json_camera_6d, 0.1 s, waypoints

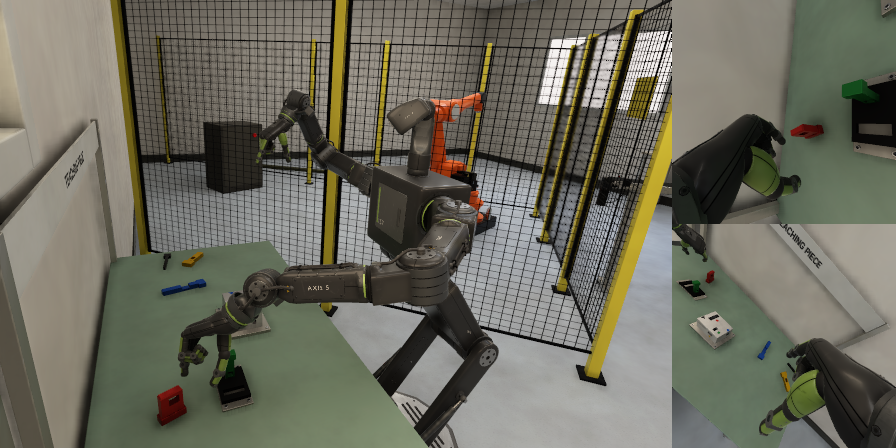R -213 -215 1359, -6 94 34, -80 16 -58, 72, tips 15 -12 123, 15 105 124, 6 44 74, -10 40 66, -22 39 60. L -267 295 785, -20 98 -9, 93 16 -32, 34, tips 15 -13 124, 15 -81 125, 6 -44 74, -10 -40 66, -21 -40 59. Base. Camera 680, 5 -94 -33
{"right": {"position": [-0.213, -0.215, 1.359], "rotation": [0.600, 0.304, -0.740, -0.798, 0.159, -0.581], "gripper": 0.072, "thumb": [0.015, -0.012, 0.123], "index": [0.015, 0.105, 0.124], "middle": [0.006, 0.044, 0.074], "ring": [-0.010, 0.040, 0.066], "little": [-0.022, 0.039, 0.060]}, "left": {"position": [-0.267, 0.295, 0.785], "rotation": [0.299, 0.151, 0.942, 0.933, 0.163, -0.322], "gripper": 0.034, "thumb": [0.015, -0.013, 0.124], "index": [0.015, -0.081, 0.125], "middle": [0.006, -0.044, 0.074], "ring": [-0.010, -0.040, 0.066], "little": [-0.021, -0.040, 0.059]}, "base": [0.000, 0.000, 0.000]}

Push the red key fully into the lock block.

{"right": {"position": [-0.213, -0.215, 1.359], "rotation": [0.601, 0.303, -0.740, -0.797, 0.158, -0.582], "gripper": 0.072, "thumb": [0.015, -0.012, 0.123], "index": [0.016, 0.106, 0.124], "middle": [0.006, 0.043, 0.074], "ring": [-0.010, 0.040, 0.067], "little": [-0.021, 0.039, 0.060]}, "left": {"position": [-0.294, 0.298, 0.821], "rotation": [0.456, 0.355, 0.816, 0.798, 0.243, -0.551], "gripper": 0.034, "thumb": [0.015, -0.014, 0.124], "index": [0.015, -0.080, 0.125], "middle": [0.006, -0.044, 0.075], "ring": [-0.010, -0.040, 0.065], "little": [-0.021, -0.039, 0.059]}, "base": [0.000, -0.001, 0.000]}
